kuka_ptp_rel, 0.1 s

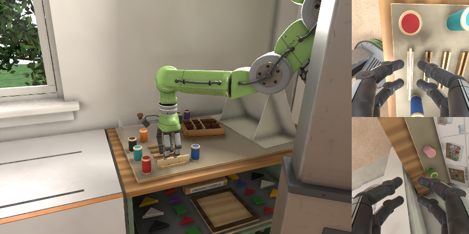R joints -9 37 35 25 159 99 54, 709 -53 250, 22 20 -96, -27 95 14, 24, tips 18 -20 147, 18 20 147, -18 20 147, -18 -20 147. L joints 77 -46 68 65 147 104 -73, 143 467 75, 0 0 -100, 80 60 0, 21, tips 18 18 146, 18 -18 146, -18 -19 146, -18 19 146. Torso joints 836. Base. Camera -588 233 494, 90 26 -35, 28 -96 1

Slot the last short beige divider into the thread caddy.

R: GRIP(23.4)
L: PTP_REL {A1 0.05, A2 1.05, A3 -1.26, A4 -0.79, A5 0.62, A6 -1.35, A7 0.57}
L: GRIP(12.8)
L: SET_thumb({thumb_x 0.0, thumb_y -1.7, thumb_z 0.0})
L: SET_index({index_x 0.0, index_y 1.9, index_z 0.0})
L: SET_middle({middle_x 0.0, middle_y 1.4, middle_z 0.0})
L: SET_ring({ring_x 0.0, ring_y -1.4, ring_z 0.0})
